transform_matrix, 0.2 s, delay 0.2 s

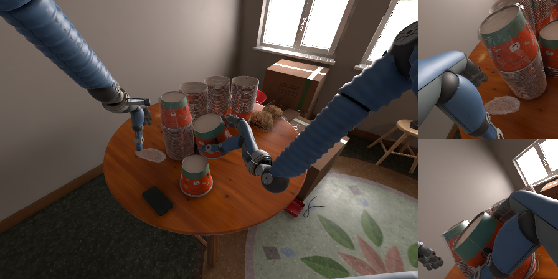R 708 -70 1048, 54 78 -32, 83 -45 32, 130, tips 27 -3 199, 37 153 200, 7 155 199, -22 154 193. L 794 239 1004, 0 0 -100, -100 0 0, 154, tips 26 17 196, 37 -167 198, 7 -168 200, -22 -169 194. Head -5 39. Camera 108 -7 1516, 77 -6 -64, -8 -100 0
right matrix: -0.105 0.833 0.543 0.708 0.444 -0.450 0.775 -0.070 0.890 0.322 -0.322 1.048; gripper: 0.130; thumb: 0.027 -0.003 0.199; index: 0.037 0.153 0.200; middle: 0.007 0.155 0.199; ring: -0.022 0.154 0.193
left matrix: 0.000 -1.000 -0.004 0.794 -1.000 0.000 0.000 0.239 0.000 0.004 -1.000 1.004; gripper: 0.154; thumb: 0.026 0.017 0.196; index: 0.037 -0.167 0.198; middle: 0.007 -0.168 0.200; ring: -0.022 -0.169 0.194
head: -0.079 0.685

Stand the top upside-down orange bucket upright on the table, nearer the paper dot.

right matrix: -0.313 0.721 0.619 0.751 0.867 -0.049 0.496 -0.183 0.388 0.692 -0.609 1.042; gripper: 0.126; thumb: 0.027 0.001 0.199; middle: 0.007 0.154 0.199; ring: -0.022 0.152 0.194
left matrix: 0.000 -1.000 -0.001 0.794 -1.000 0.000 0.001 0.238 -0.001 0.001 -1.000 1.004
